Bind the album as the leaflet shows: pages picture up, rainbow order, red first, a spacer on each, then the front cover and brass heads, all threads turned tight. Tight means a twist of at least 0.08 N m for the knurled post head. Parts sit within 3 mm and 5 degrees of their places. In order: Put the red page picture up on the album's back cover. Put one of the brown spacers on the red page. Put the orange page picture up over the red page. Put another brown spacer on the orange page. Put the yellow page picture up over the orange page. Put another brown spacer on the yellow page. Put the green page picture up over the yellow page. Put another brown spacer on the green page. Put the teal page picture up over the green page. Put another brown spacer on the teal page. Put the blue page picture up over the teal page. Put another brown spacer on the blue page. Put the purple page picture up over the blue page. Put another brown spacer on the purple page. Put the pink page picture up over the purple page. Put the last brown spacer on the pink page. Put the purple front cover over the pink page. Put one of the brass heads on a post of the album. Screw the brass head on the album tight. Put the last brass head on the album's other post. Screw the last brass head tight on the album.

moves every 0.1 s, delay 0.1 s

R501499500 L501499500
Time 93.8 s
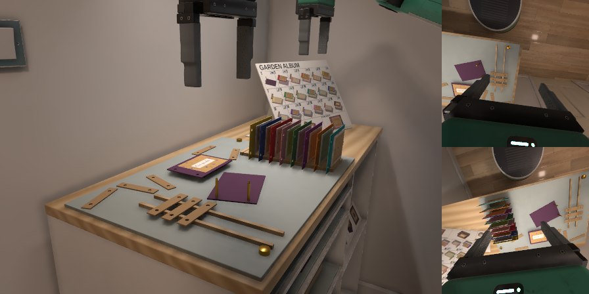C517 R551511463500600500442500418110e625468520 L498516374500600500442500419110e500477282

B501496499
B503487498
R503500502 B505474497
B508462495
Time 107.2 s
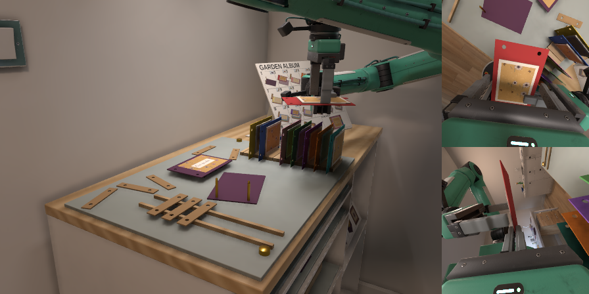C517 R565537462496500400500600500004e645533570 L556536456500600501506499600110e510480375

L501501499
hold
L501500500
hold
hold
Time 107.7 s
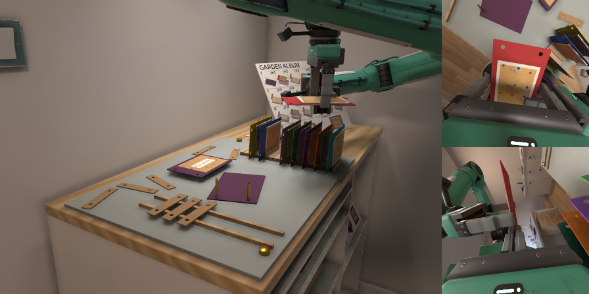C517 R565537462496500400500600500004e645533570 L556538456500600501506499600110e510481375

L501499500500500500489
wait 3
L502499500500500500493
L502499499500500500504
hold
L501499500
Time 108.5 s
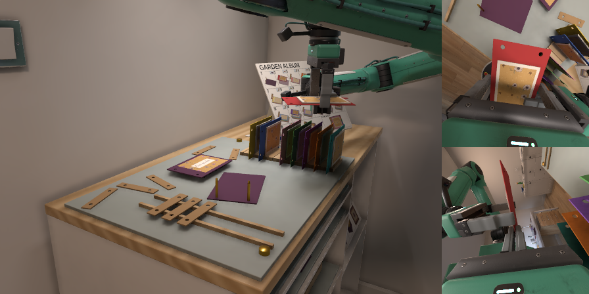C517 R565537462496499400500600499004e645533570 L556538456500600501506499600104e509481375

L501499500
hold
hold
R501499500500500500518
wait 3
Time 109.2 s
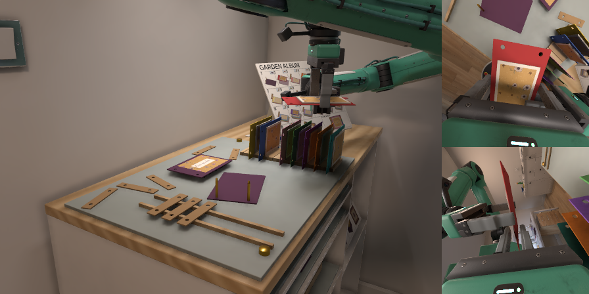C517 R565537462496499400500600499022e645533570 L556538456500600501506499600104e509481375

R502499505 L501499495e501497494
R502499514 L501499486
R503500522502498501500 L497501481500496501500
R504502525506496501500 L490506483500491500500
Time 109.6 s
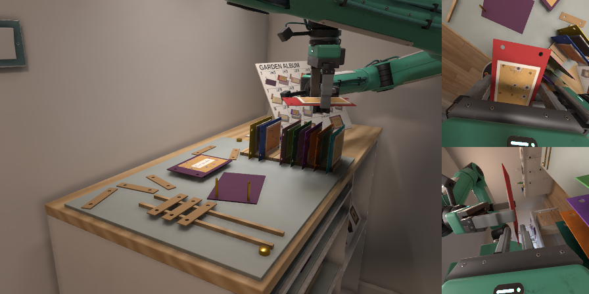C517 R565537465496499400500600499022e647533570 L556538454500600501506499600104e510480372

R505504520510494502500 L484510489500486500500
R506506512514491502500 L481513495500483500500
R506507506516490502500 L480514498499482500500
R506507504516490502500 L479514499499482500500
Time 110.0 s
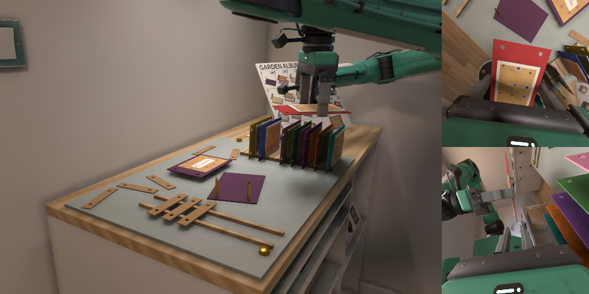C517 R567539473505514401497599513022e647525573 L549542449500600502487498599104e511484363

R507507504516490503500 L480513499500482501500
R507506504516489503500 L480513499501482501500
R507506505516489503500 L481514499500482500500e501504495
R506506505515490504500 L480514499500482500500
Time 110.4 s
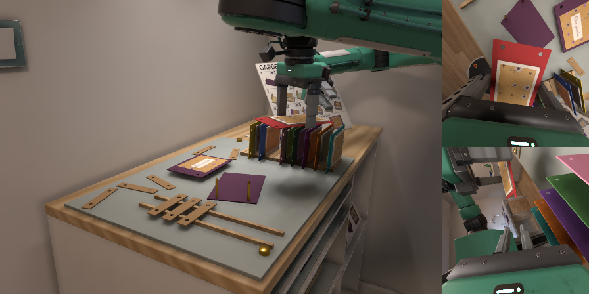C517 R569542475519537409490593536022e641513572 L540548449500600501460499592104e511488360

R506506506515490505500 L479513499500482501500
R506506506515490506500 L480513499500482501500
R506506506515490507500 L481513499500482500500
R506506506515490507500 L480514499500482500500
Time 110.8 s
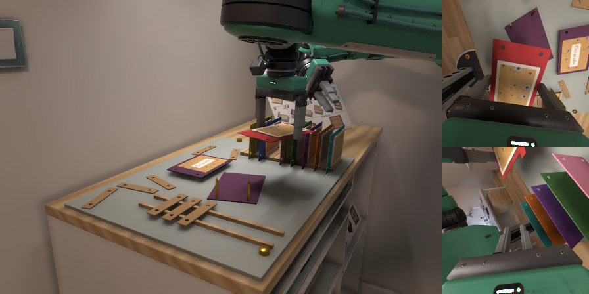C517 R571545478528558424477581554022e635504570 L530555449500600501436499577104e511491357

R505506507515490507500 L480513500500482501500
R505506507514490508500e490478492 L480513500500482501500
R505505507514489508500 L480513499500482500500
R505505507514490509500 L480513499500482500500
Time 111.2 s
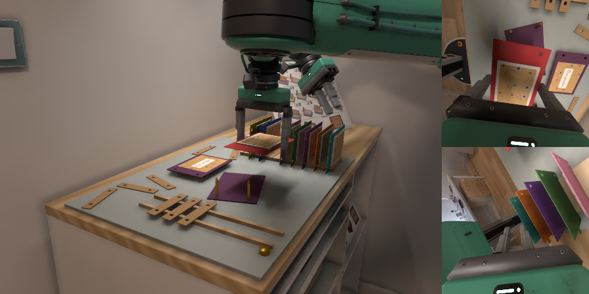C517 R573548481531576443460564565022e631494567 L521561449499600501417499557104e511494356

R503505507513490509500 L481513499500482500500
R503504506511491509500 L483511500500484501500
R503503505509493508500 L487509500500488501500e499500503
R503501504506495505500 L492505500500492500500e499499504
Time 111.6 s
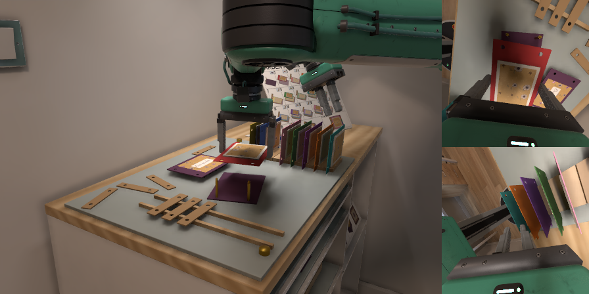C517 R574551484527589464443545569022e629486565 L512567448500600500405500533104e511496356

R502500502503497502500 L496501500500495500500
R502500501501499501500
L501500500
hold
